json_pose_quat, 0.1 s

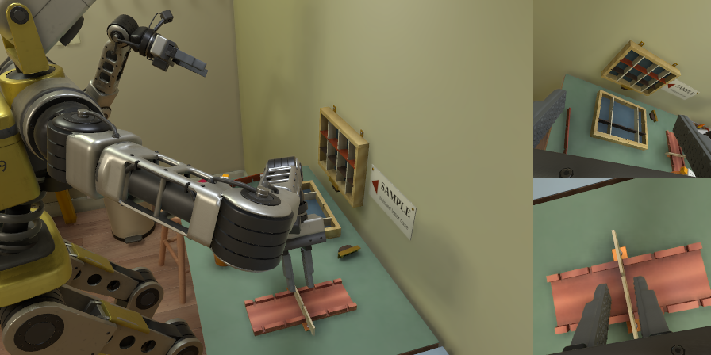R 330 -388 66, -15 -41 -90, -94 34 0, 25. L 432 128 333, 66 -59 -46, -43 -80 41, 110. Base. Camera -51 -844 666, 48 70 -52, 81 -58 -3
{"right": {"position": [0.330, -0.388, 0.066], "rotation": [0.183, 0.560, -0.798, 0.130], "gripper": 0.025}, "left": {"position": [0.432, 0.128, 0.333], "rotation": [0.298, 0.847, -0.104, 0.428], "gripper": 0.110}, "base": [0.000, 0.000, 0.000]}

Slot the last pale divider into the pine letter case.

{"right": {"position": [0.330, -0.388, 0.063], "rotation": [0.183, 0.560, -0.797, 0.130]}}
